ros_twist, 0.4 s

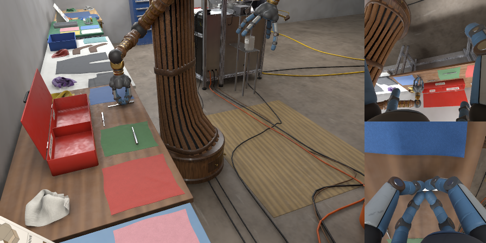R -115 -612 873, 0 0 -100, 100 6 0, 9, tips 0 -14 176, 14 -3 176, -4 15 176, -17 3 176. L 560 -263 1240, -29 -18 -94, 94 -22 -25, 195, tips 0 110 179, 146 0 157, 0 -110 179, -146 0 157. Base. Camera 984 -1693 1599, -46 73 -51, 86 51 -3

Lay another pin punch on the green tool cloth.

right_twist: {linear: {x: 0.001, y: -0.001, z: 0.036}, angular: {x: 0.00, y: 0.00, z: 0.00}}
right_gripper: {position: 0.000}
right_thumb: {thumb_x: 0.000, thumb_y: -0.004, thumb_z: 0.002}
right_index: {index_x: 0.004, index_y: -0.001, index_z: 0.002}
right_middle: {middle_x: 0.000, middle_y: 0.002, middle_z: 0.002}
right_ring: {ring_x: -0.005, ring_y: 0.001, ring_z: 0.000}
left_twist: {linear: {x: 0.000, y: 0.000, z: 0.000}, angular: {x: 0.00, y: 0.00, z: 0.00}}
left_gripper: {position: 0.195}
left_thumb: {thumb_x: 0.000, thumb_y: 0.000, thumb_z: 0.000}
left_index: {index_x: 0.000, index_y: 0.000, index_z: 0.000}
left_middle: {middle_x: 0.000, middle_y: 0.000, middle_z: 0.000}
left_ring: {ring_x: 0.000, ring_y: 0.000, ring_z: 0.000}
cmd_vel: {linear: {x: 0.000, y: 0.000}, angular: {z: 0.000}}
